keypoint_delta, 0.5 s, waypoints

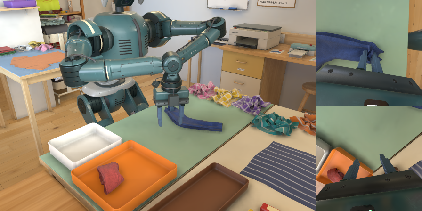R 38 442 814, -1 100 1, 98 1 19, 60. L 57 549 1146, 1 100 -5, -30 5 95, 13. Base. Camera 565, 0 42 91, 100 1 0

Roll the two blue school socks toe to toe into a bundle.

R500500500 L502501493502499495498500507 B500500500
